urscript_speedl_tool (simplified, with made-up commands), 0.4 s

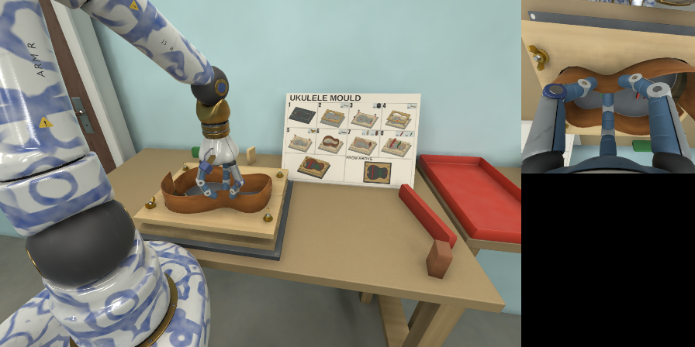R -106 345 506, -1 100 0, -79 -1 61, 24, tips 0 -27 147, 25 11 147, -5 3 145. Base. Camera 463, -2 51 86, 100 4 0

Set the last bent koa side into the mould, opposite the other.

speedl(in_tool([0.000, -0.001, 0.045, 0.00, 0.00, 0.02]), a=5)
rq_move(215)
set_thumb([0.000, 0.000, 0.000])
set_index([0.000, 0.000, 0.000])
set_middle([0.000, 0.000, 0.000])
set_base([0.000, 0.000, 0.000])
